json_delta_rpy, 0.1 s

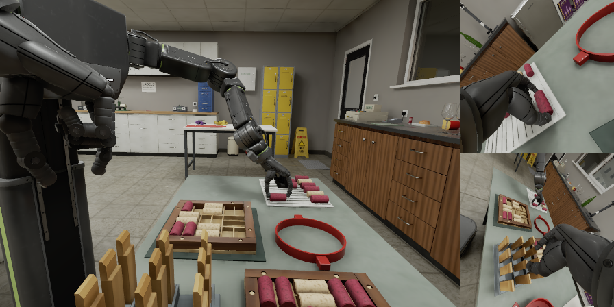R 452 -300 243, 0 0 -100, 34 94 0, 15, tips 12 20 104, 13 60 105, 5 36 62, -9 34 55, -18 32 50. L 563 246 33, 0 -1 -100, -95 -33 0, 30, tips 13 -10 105, 13 -70 106, 5 -36 62, -8 -34 56, -18 -33 50. Base. Camera 652 -443 301, -33 92 -21, 94 34 2

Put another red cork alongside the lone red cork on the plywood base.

{"left": {"position": {"x": -6.0, "y": -5.3, "z": 14.0}, "rotation": {"roll": 0.0, "pitch": 0.0, "yaw": -1.5}, "grip": 0.17, "thumb": {"thumb_x": 1.0, "thumb_y": -5.8, "thumb_z": -1.0}, "index": {"index_x": 1.0, "index_y": 5.8, "index_z": -1.0}, "middle": {"middle_x": 0.1, "middle_y": 0.0, "middle_z": -2.8}, "ring": {"ring_x": 0.0, "ring_y": 0.0, "ring_z": -2.0}, "little": {"little_x": 0.0, "little_y": 0.0, "little_z": -1.0}}}
